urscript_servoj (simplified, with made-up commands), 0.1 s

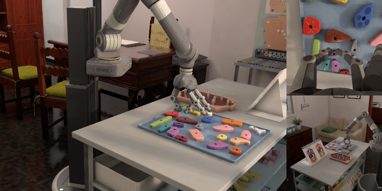R joints 44 36 18 107 -29 45 -9, 518 -260 903, 0 0 -100, 94 -33 0, 9, tips 0 -18 176, 30 124 158, 0 14 178, -30 123 159. Torso joints 783. Base. Camera 596 -1759 1450, -17 93 -31, 98 19 4
servoj([0.7697, 0.6271, 0.3150, 1.8760, -0.5028, 0.7894, -0.1488])
rq_move(240)
set_thumb([0.000, -0.018, 0.176])
set_index([0.030, 0.124, 0.158])
set_middle([0.000, 0.014, 0.178])
set_ring([-0.030, 0.123, 0.159])
set_torso([0.783])
set_base([0.000, 0.000, 0.0000])

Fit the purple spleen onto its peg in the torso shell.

servoj([0.8166, 0.6484, 0.3274, 1.8588, -0.5234, 0.7909, -0.2611])
rq_move(164)
set_thumb([0.000, -0.042, 0.176])
set_index([0.030, 0.125, 0.156])
set_middle([0.000, 0.041, 0.178])
set_ring([-0.030, 0.126, 0.156])
set_base([0.000, 0.000, 0.0002])
